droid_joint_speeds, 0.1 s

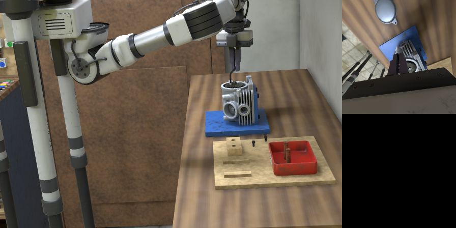R joints 19 108 -88 101 109 -90 7, 657 264 175, -2 -3 -100, 96 -27 -1, 4. Torso joints 651. Base. Camera 628 -1573 657, -10 94 -32, 99 8 -8

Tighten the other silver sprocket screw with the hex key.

[0.01, 0.02, -0.03, -0.13, 0.05, -0.01, 0.46, 1.00, -0.004, 0.000, 0.000, 0.00]
